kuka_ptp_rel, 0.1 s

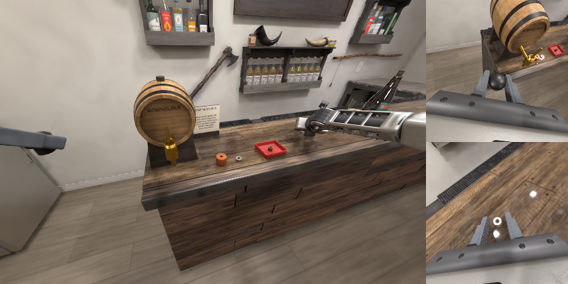R joints 104 68 -124 69 -128 36 67, 586 -623 25, 64 -48 -60, -60 -80 0, 36. L joints 97 71 -58 136 -90 76 39, 391 181 226, 66 -37 -66, -50 -87 -1, 32. Torso joints 427. Base. Head -17 33. Camera 126 -26 350, 80 -24 -54, -29 -96 0

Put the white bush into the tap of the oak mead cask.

R: PTP_REL {A1 -0.12, A2 -0.11, A3 0.00, A4 -0.23, A5 0.12, A6 -0.14, A7 -0.07}
L: PTP_REL {A1 -0.01, A2 -0.06, A3 -0.03, A4 -0.04, A5 -0.04, A6 0.01, A7 0.01}
L: GRIP(22.6)
